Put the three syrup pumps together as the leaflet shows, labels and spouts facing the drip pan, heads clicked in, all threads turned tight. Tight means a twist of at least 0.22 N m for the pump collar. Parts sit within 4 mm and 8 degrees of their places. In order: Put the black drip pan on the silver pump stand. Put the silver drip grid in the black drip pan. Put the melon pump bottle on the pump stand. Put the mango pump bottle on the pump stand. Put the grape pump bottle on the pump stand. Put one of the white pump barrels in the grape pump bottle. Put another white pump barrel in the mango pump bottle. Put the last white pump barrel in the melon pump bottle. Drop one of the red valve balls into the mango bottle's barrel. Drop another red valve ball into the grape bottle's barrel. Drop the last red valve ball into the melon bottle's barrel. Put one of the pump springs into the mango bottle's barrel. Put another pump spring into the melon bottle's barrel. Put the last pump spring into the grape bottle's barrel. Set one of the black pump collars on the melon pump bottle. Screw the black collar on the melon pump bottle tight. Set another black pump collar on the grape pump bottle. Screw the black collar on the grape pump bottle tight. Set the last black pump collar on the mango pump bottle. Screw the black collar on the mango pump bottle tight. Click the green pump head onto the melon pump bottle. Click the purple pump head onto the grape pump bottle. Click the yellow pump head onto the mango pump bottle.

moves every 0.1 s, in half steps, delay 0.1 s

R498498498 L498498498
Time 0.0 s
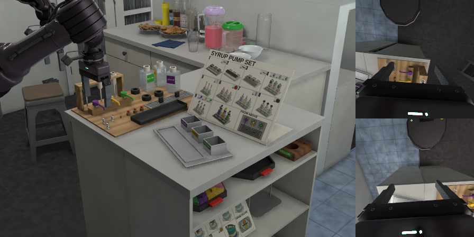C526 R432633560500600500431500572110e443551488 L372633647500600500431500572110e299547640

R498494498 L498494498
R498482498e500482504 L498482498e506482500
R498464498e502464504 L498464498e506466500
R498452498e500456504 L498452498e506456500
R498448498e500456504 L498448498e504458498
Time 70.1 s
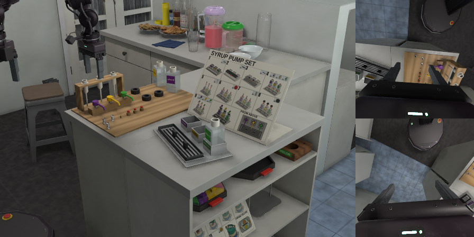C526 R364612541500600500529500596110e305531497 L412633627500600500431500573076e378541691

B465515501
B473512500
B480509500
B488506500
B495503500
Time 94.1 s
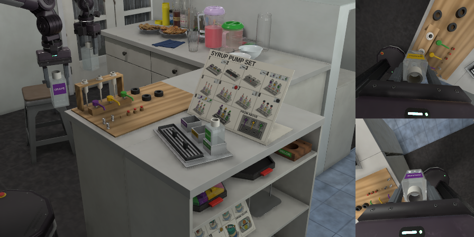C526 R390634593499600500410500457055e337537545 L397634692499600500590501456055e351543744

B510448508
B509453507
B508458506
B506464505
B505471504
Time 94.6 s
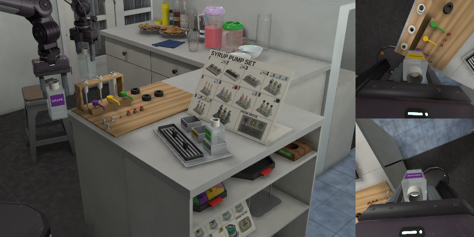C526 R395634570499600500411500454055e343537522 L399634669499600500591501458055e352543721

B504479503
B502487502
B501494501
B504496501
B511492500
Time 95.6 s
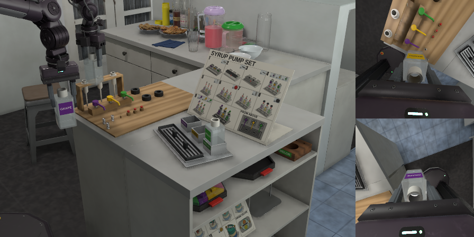C526 R410634552499600500411499454055e360538504 L414634651499600500591501459055e369543702

B542470500
B539472500
B535475499
B529479499
B522484500
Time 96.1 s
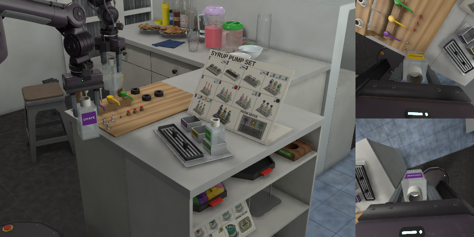C526 R431634535499600500411500454055e379537488 L435634635499600500591501459055e388542687

B513491500
hold
hold
hold
hold
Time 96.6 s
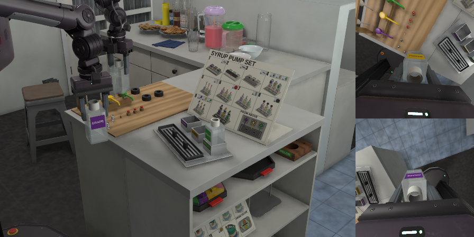C526 R435634532500600500411500454055e383537485 L438634632500600500591500459055e391542685

hold
hold
hold
hold
hold
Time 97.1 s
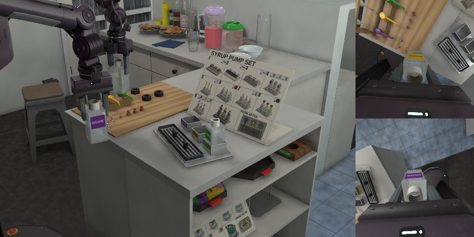C526 R435634532499600500411499454055e383537486 L439634632499600500591501458055e391543685

hold
B501499500
B506495500
B514488500
B522481500
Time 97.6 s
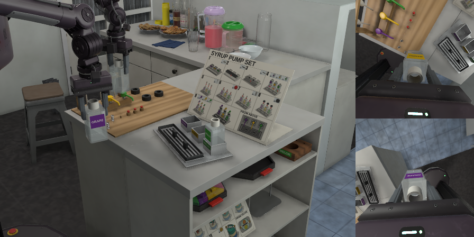C526 R436634531500600500411500454055e386537483 L440634631500600500591500459055e394543682

B530475500
B536470500
B540466501
B542464501
B543464500
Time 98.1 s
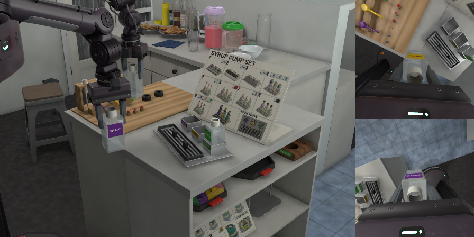C526 R455634515499600500411499454055e405537466 L459634614499600500591501459055e413543665

B541465500
B538468500
B533472501
B527477500
B519484500
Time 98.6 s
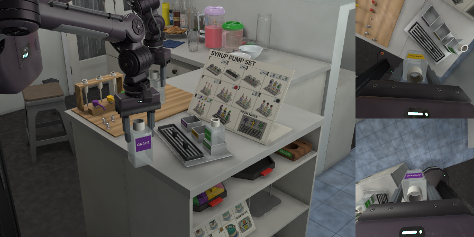C526 R475634496499600500411500454055e424537448 L479634596499600500591501459055e432542648

B510491500
hold
hold
hold
hold
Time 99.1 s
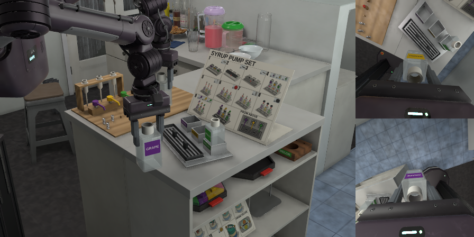C526 R478634493500600500411500454055e426537446 L481633593500600500591500459055e434542646

hold
hold
hold
hold
hold
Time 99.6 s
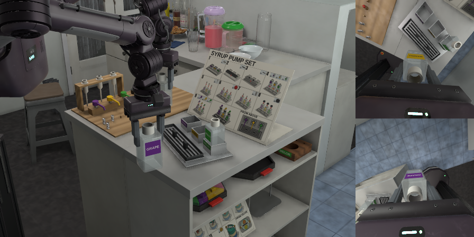C526 R479634493499600500411499454055e426537446 L482634592499600500591501459055e434543645

hold
L504502502500490500500
L512508506500476500500
L524514512500458500500
L534520517500440500500
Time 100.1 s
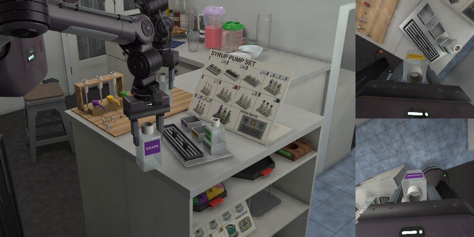C526 R478634493499600500411500454055e426537446 L484635594499600500596501471055e435545645

L542526521500424498500
L546530525500414498500e520528484
L549532527500410500500e522528478
L551532525500410500500e525530474
L549532525500410498500
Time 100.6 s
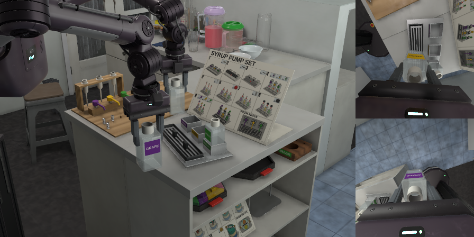C526 R478634493500600500411500454055e426537446 L497643600499600499589501545055e440552641

L549530525500410498500
L549530525500408498500
L549530525500408498500
L549530525502410500500
L548530525500412500500
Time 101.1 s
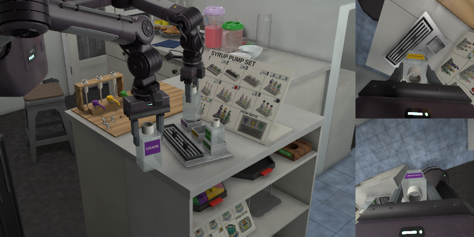C526 R478634493500600500411500454055e426537446 L512653607500600499522501597055e446563633

L544528521500420498500
L536522519502432498500
L524514512502452498500
L512506508500470498500
L502500504500486498500
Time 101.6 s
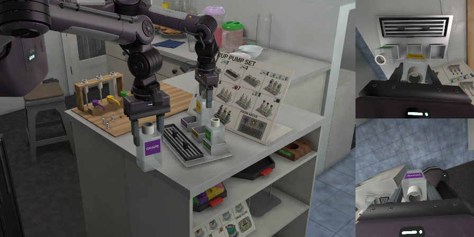C526 R478634493499600500411500454055e426537446 L523659612500600500461500592055e451571621

hold
L494498500500500500500
hold
hold
L492498500
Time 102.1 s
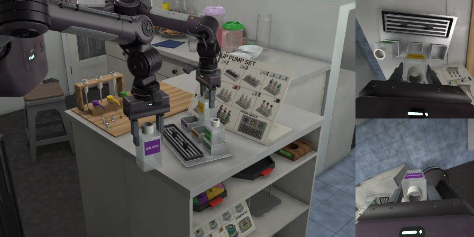C526 R478634493499600500411500454055e426537446 L523660612500600500458500591055e451572619

hold
hold
hold
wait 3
L486500498
L480504494
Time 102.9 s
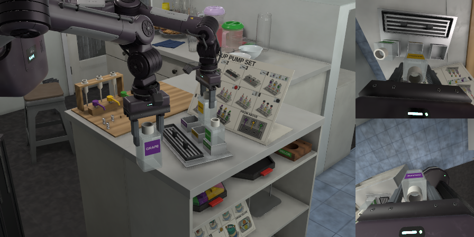C526 R478634493499600500411500454055e426537446 L523660612500600500458500591055e451572621

L474508491
L472510489
L478514494e500502506
L488516496
L494516498
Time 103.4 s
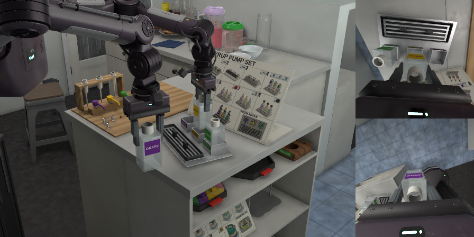C526 R478634493499600500411500454055e426537446 L519663610500600500458500591055e449572627

L494516498
L496510500
L494504500
L494504500
hold
